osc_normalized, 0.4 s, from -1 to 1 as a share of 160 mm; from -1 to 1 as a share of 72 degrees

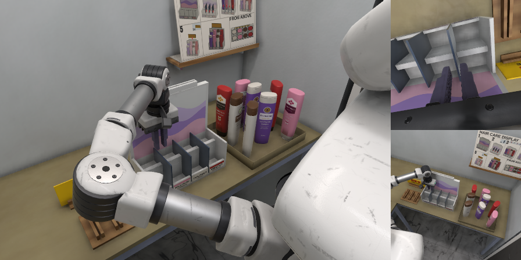R 726 -82 177, 4 -2 -100, 19 98 -1, 15. Base. Camera 181 352 701, 56 -61 -57, -74 -68 0

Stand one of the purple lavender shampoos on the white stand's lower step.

[0.000, 0.001, 0.220, 0.000, 0.000, 0.000, 0.72, 0.000, 0.000, 0.000]
